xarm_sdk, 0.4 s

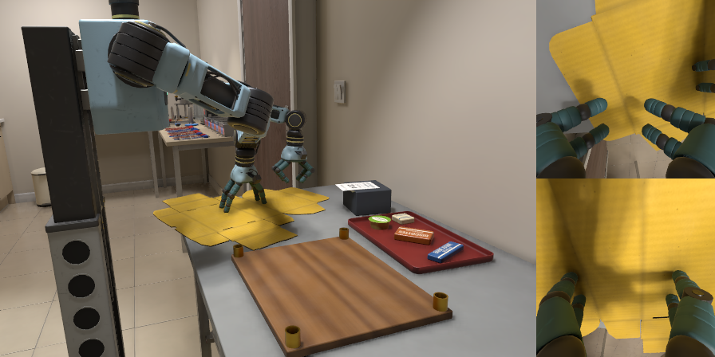R 349 176 16, -5 16 -99, -97 -25 0, 112, tips 18 -70 129, 19 68 130, -19 66 131, -19 -66 131. L 543 234 46, -9 0 -100, -100 -1 9, 40, tips 19 28 112, 19 -28 113, -19 -28 113, -19 28 113. Base. Camera 58 -1046 401, 29 93 -24, 95 -30 -4
right.set_servo_cartesian([349.1, 176.1, 16.1, 179.7, 9.9, -75.3])
right.set_gripper_position(850)
right.move_thumb(17.5, -70.1, 129.4)
right.move_index(18.6, 68.4, 130.0)
right.move_middle(-18.6, 65.9, 131.2)
right.move_ring(-18.6, -65.8, 131.2)
left.set_servo_cartesian([542.7, 233.7, 46.4, 174.8, 0.1, -89.5])
left.set_gripper_position(304)
left.move_thumb(18.6, 28.1, 112.5)
left.move_index(18.6, -28.1, 112.7)
left.move_middle(-18.6, -28.1, 112.7)
left.move_ring(-18.6, 28.3, 112.9)
base.move(0.0, 0.0, 0.0)

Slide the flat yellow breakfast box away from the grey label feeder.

right.set_servo_cartesian([304.2, 140.8, 6.5, 179.8, 2.3, -86.6])
right.set_gripper_position(802)
right.move_thumb(19.9, -62.6, 132.5)
right.move_index(18.6, 64.4, 132.1)
right.move_middle(-18.6, 65.7, 131.2)
right.move_ring(-18.6, -65.7, 131.2)
left.set_servo_cartesian([543.0, 155.9, 24.9, 174.9, 0.0, -89.5])
left.move_thumb(18.6, 28.1, 112.6)
left.move_index(18.6, -28.7, 113.0)
left.move_middle(-18.6, -28.6, 112.9)
left.move_ring(-18.6, 29.1, 113.5)
base.move(-0.2, -0.1, 0.0)
